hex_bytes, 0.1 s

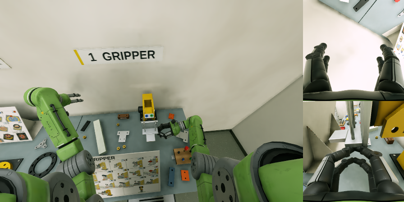R 46 677 295, -94 30 -16, -14 9 99, 0, tips 16 -3 144, 18 5 146, -18 4 144, -18 -5 144. L -524 488 406, -37 77 52, -81 0 -58, 126, tips 18 74 147, 18 -74 147, -18 -74 147, -18 74 147. Base. Camera 1588, 0 76 65, 100 0 0

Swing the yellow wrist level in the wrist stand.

7CC8137F97ED7FD7C7FFD8008008008008008008008008008008008008008058028008008000008008008008008008008008008008008008007FC802802
